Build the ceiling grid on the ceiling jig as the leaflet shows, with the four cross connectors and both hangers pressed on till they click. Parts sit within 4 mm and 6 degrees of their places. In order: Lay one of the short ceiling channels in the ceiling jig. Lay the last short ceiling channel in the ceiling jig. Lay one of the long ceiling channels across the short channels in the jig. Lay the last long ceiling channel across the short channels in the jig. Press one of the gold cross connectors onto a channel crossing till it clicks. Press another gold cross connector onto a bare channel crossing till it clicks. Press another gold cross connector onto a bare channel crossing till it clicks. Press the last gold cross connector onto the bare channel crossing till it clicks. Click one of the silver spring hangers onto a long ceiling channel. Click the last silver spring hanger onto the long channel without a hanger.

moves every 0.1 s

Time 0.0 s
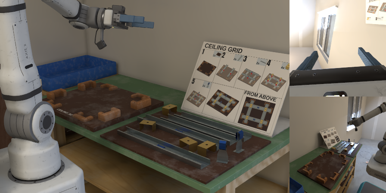C519 R503547576595507470527528592110e413506516

hold
R500503500
R500509500e500509500
R500518500e500518500
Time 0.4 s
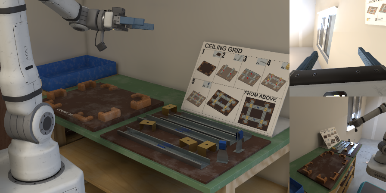C519 R503550576595507470527528592110e413506517

R500525500e500523500
R500526500e501522502
R500524500e500522501
R500519500e499522499
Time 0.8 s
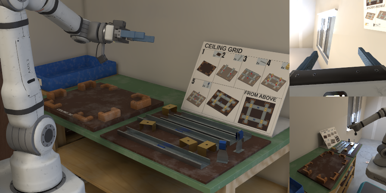C519 R503560576595507470527528592110e413516517

R500511500e499518497
hold
hold
hold
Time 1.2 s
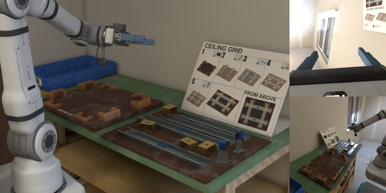C519 R503562576595507470527528592110e413520516

hold
R501501500
R505506501503502504500
R511512504505503508460
R518518507508505512460
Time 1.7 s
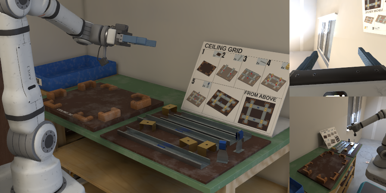C519 R505564577594513469527526593108e414520518

R522522507510506514460
R524524508511506516460
R523525508511506516460
R522525509511506516460
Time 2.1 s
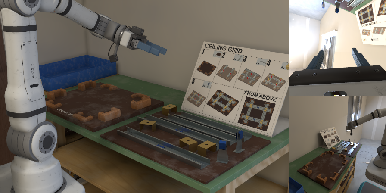C519 R515574579586537465531517594072e418520527

R522525509511506516460
R522524509512506516460
R522524509512507516468
R522524509511507516500
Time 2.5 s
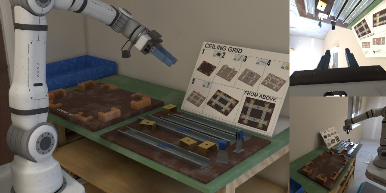C519 R524584583572560466536509593036e426521535

R522524510511506516500
R521524510511506515500
R521524510511506515500
R520524510511506516500
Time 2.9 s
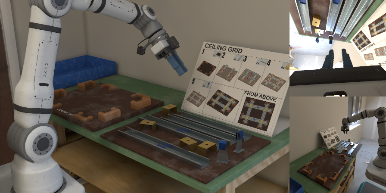C519 R533594587554579472543503590022e436524542

R521523510512506516500
R520523510512507516500
R520523510511507516500
R520524510511506516500
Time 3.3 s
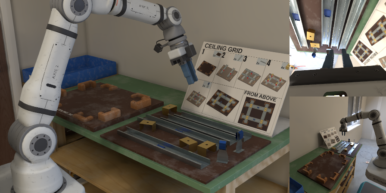C519 R542603591532593482552498586022e450530548

R520523511511506515500
R519523511511506515500
R519523511511506516500
R519523510512506516500
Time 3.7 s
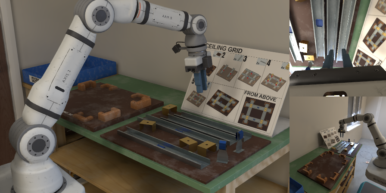C519 R550613595510599496559497580022e465538551

R519523510512507516500
R518523511511507516500
R518523511511506516500
R516522510511506514500
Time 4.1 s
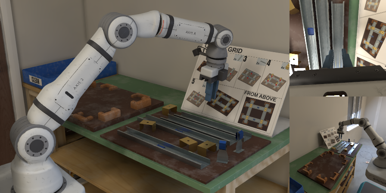C519 R558622599488598513567498574022e481551553

R514520508510506513500
R510516506507504510500
R507512504505503507500
R502506502
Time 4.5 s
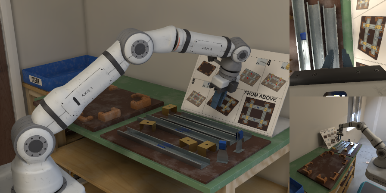C519 R563630602475594525572500570022e491562553

R500501500
hold
hold
R497511501
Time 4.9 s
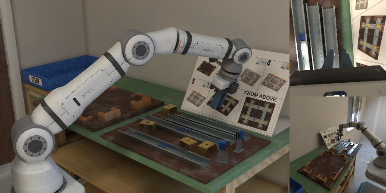C519 R563630602475593526572500569022e492563553

R495522502501500500500
R495531502
R497532501
R498528500
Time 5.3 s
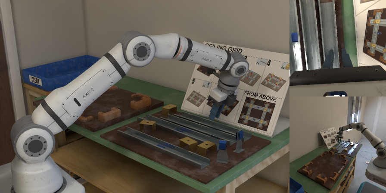C519 R561643602475593527572500569022e492564553

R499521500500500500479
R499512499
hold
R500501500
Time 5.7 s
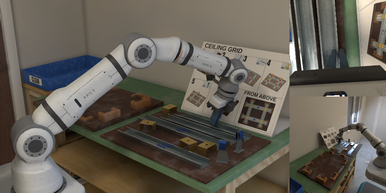C519 R561647602475593527572499569005e493565554

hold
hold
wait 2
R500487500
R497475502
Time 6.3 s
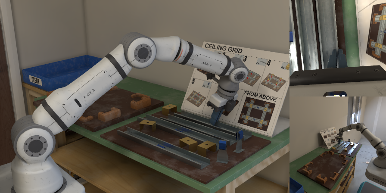C519 R561644603475593527572499569005e493565554

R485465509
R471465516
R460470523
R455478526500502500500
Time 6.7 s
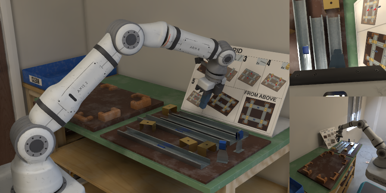C519 R549632610475593527572499569000e484555555

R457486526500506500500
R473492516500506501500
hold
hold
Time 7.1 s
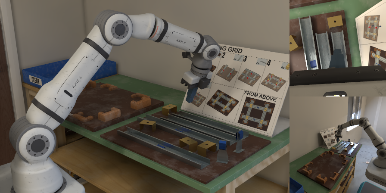C519 R540629616476593528576500565000e476548556

R509502495500499500500
R518504490500499500521
R531510483500498500500
R537514480500497500500
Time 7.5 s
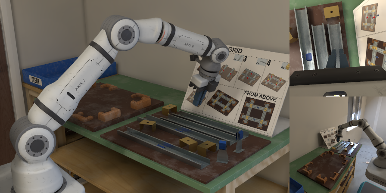C519 R548631611476593528575500566013e481552556

R536516480500497499500
R531517483500498499500
R521515489500498499500
R513512493
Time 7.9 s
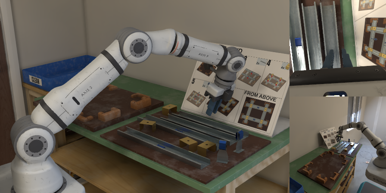C519 R559638604476593527573499569021e490561554

R505507497
R501502499500500500500
hold
hold
R497508502
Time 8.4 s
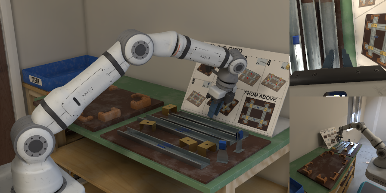C519 R560639604476593527573499569021e491563554

R496516504
R496520504
R498517501500499500479
R499510500
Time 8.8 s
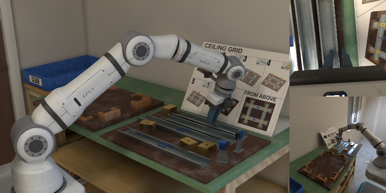C519 R559646605475593527572499569021e492564555

R500504500
hold
hold
hold
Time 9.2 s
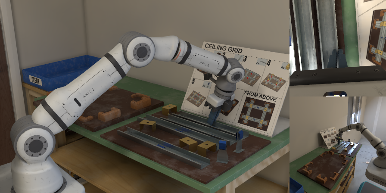C519 R559647605475593527572499569005e492564555

hold
hold
R499487498
R496472496
R487458493
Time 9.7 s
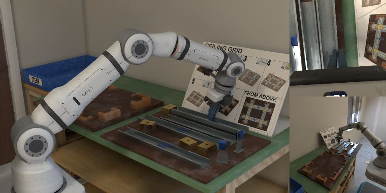C519 R558640604476593527572499569005e491562554

R477453491
R466454496
R458460504499501500500
R453470513499507500500
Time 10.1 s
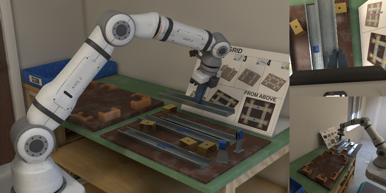C519 R544623605477594527573499568005e478547551

R451477519499514501500
R450483523500517501500
R449487527499518501500
R449492529499518500500
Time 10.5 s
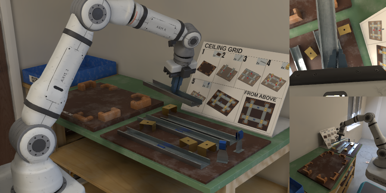C519 R523617615483594531588500548004e461535550

R450495530499518500500
R451498531500517500500
R452500532500517501500
R452502532500518501500
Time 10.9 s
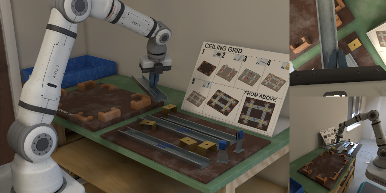C519 R504617629491594534597500525004e447529550

R453503532499518501500
R453505533499518500500
R454506534500518500500
R453507534500518500500
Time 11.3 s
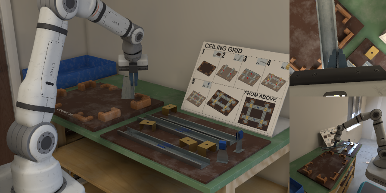C519 R485619644501594534600500499004e438527553

R454508533500517501500
R454509534499517501500
R455510534499518501500
R455511534500518500500
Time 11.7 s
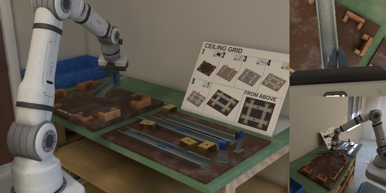C519 R467623659508594532596500474004e432529560

R455512533500518500500
R455512534500518500500
R456513534500518500500
R456515534500518500500
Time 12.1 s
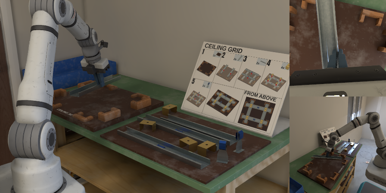C519 R449629673517594529587500450004e425534572

R456515532500518501500
R459515530500517501500
R463514527500515500500
R472512520500511500500
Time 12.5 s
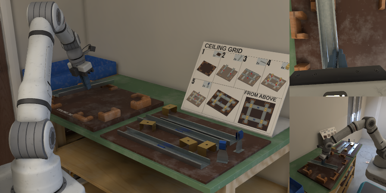C519 R434635686522595524573500432004e418542585

R481509513501508500500
R491504505
hold
R499500500
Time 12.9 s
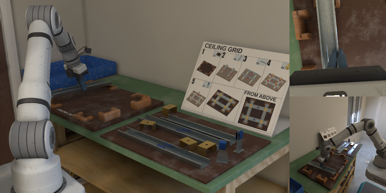C519 R430637688524594523569500428004e416546589

hold
R500501500
R501507501
R501515502
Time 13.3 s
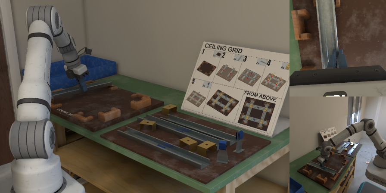C519 R430639689523594523569501428004e416546590

R502515503
R502508503
R502503502
R501505501501500499500
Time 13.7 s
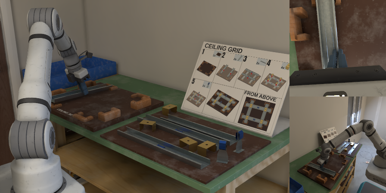C519 R431642689524594524569501428004e416548592

R501506501502500498500
R501507500502500498517
R501505500
hold
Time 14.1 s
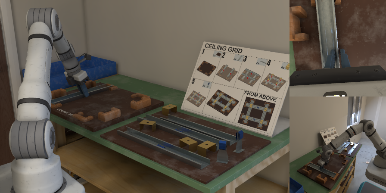C519 R431644690526593526569500428019e415548592

R500501500
hold
hold
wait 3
R503488497500502500500
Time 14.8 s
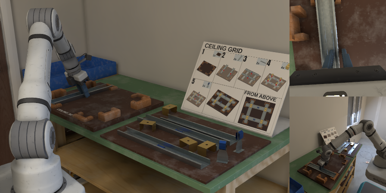C519 R431645690526593526569500428021e415548592

R508477493500505500500
R523474483500510500500
R538480473500514500500
R547487467500517500500
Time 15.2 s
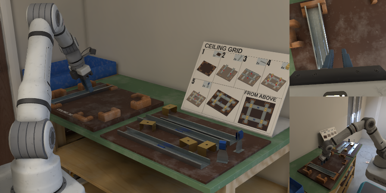C519 R439636683529593522560501420021e418543586

R548490465500518500500
R548493465499518500500
R549495465499518500500
R549496464500518500500
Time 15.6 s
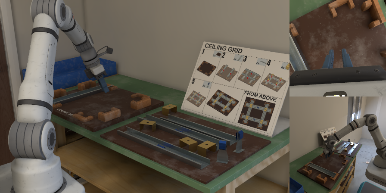C519 R459633668533593514538501407021e425537578

R548497464500518500500
R548497465499518500500
R548498465499517499500
R548500465500517499500
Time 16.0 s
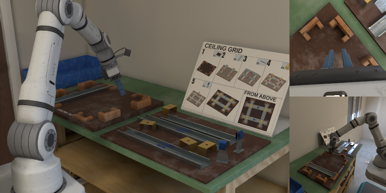C519 R478632653535593505513501401021e431534571

R548500464500518500500
R548500465500518500500
R548500465499518500500
R547501464499518500500
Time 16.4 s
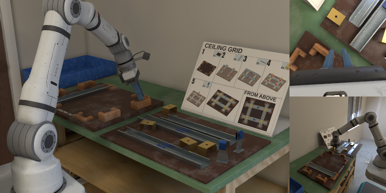C519 R497632637535593497488501401021e439534567

R547501465500518500500
R547502465500517499500
R547502465499517499500
R547504465499518500500
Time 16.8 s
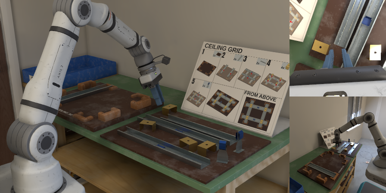C519 R516633622533593488464501407021e447535564

R547505465500518500500
R547506465500518500500
R546506465500517500500
R543507468500516500500
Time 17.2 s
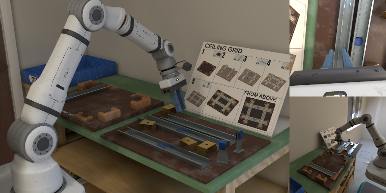C519 R535635607528594480442500419021e458539562

R538508471499514499500
R528508479499511499500
R519507486500508500500
R509504493500504500500
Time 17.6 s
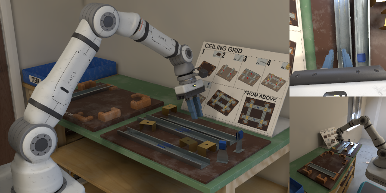C519 R547639597524594475429500430021e466543561

R503501497
hold
hold
R502508498500500499500
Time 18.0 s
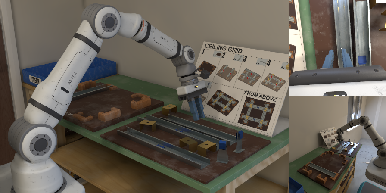C519 R547639596524594475428500431021e467543561

R503516497
R502520497
R501516498501500500479
R500509499
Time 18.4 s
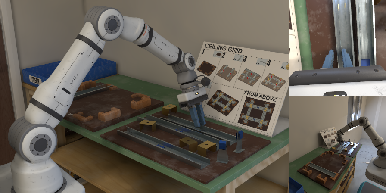C519 R548646595525594475428501431021e469545562

R500504500
hold
hold
hold
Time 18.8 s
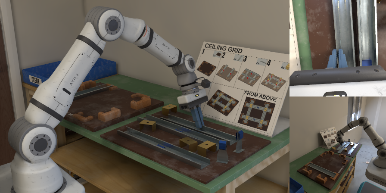C519 R548647595525594476428501430005e469546562

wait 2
R499488500499499500500
R497476502499497500500
R487469509500491500500
R475472517500485500500
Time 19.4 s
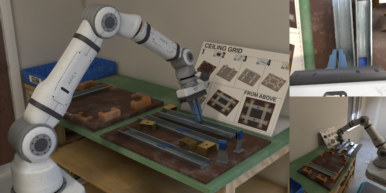C519 R547640597526594477432501427004e465542561

R466477523500481501500
R462482525500481501500
R462487525500481501500
R461489525500481501500
